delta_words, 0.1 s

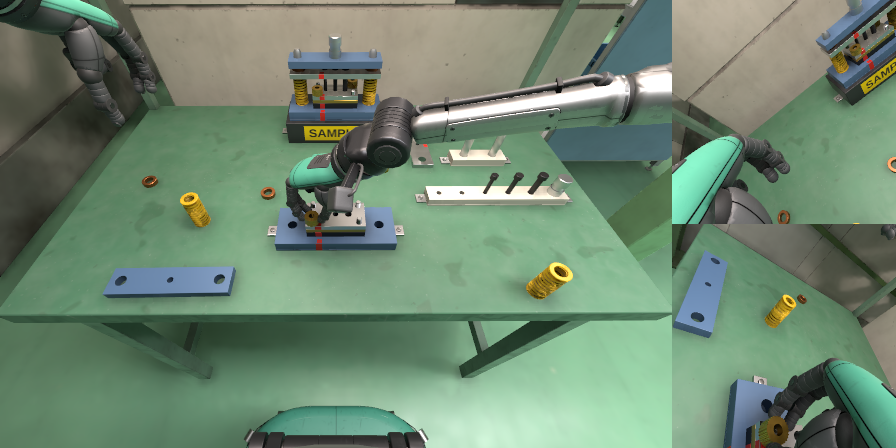R -43 383 322, -3 100 3, -91 -4 42, 16, tips 13 30 124, 25 62 126, 6 60 125, -10 41 57, -22 41 52. L -286 200 379, -1 100 -1, 0 -1 -100, 71, tips 15 -4 124, 24 -89 125, 6 -89 125, -10 -40 66, -21 -39 59. Base. Head 0 44. Camera 460, 0 79 62, 100 0 0

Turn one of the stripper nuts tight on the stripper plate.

R left 2 up 1 near 2 cw 18 close 15t507522493i497487496m499493497r500500500l500500499 L near 1 close 1t500500500i500500500m500500500r500500500l500500499 B500500500
